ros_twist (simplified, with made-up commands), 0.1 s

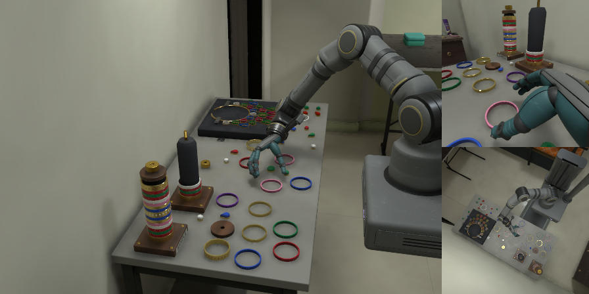R 419 -98 38, -32 67 -67, 86 51 10, 68, tips 13 -1 105, 18 79 106, 3 80 106. Base. Camera 262 980 709, 23 -85 -48, -97 -24 -4

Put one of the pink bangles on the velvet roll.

twist: {linear: {x: -0.019, y: 0.045, z: -0.061}, angular: {x: 0.00, y: 0.00, z: 0.00}}
gripper: {position: 0.068}
thumb: {thumb_x: 0.000, thumb_y: 0.000, thumb_z: 0.000}
index: {index_x: 0.000, index_y: 0.000, index_z: 0.000}
middle: {middle_x: 0.000, middle_y: 0.000, middle_z: 0.000}
cmd_vel: {linear: {x: 0.000, y: 0.000}, angular: {z: 0.00}}
